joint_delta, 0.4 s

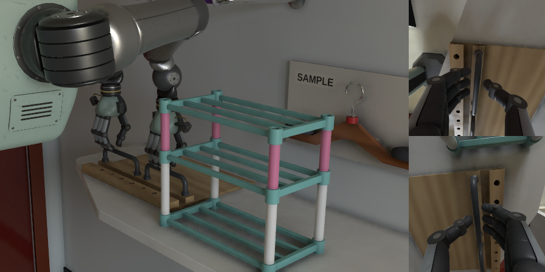R joints 99 -15 -120 63 -65 21 -9, 546 114 96, 1 -1 -100, -100 1 -1, 16, tips 0 -17 143, 23 17 146, 0 18 146, -23 17 146. L joints 104 52 -124 93 -66 7 -50, 545 372 94, 1 0 -100, 100 0 1, 23, tips 0 21 145, 23 -19 146, 0 -20 146, -23 -19 147. Torso joints 807. Base. Camera -412 -1058 593, 66 71 -27, 74 -68 2

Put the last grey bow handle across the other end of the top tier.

R477498488480514498489493t500503501i500494500m500494500r500495500 L477487498480513499496487t500493500i500507500m500508500r500508500 B500500500
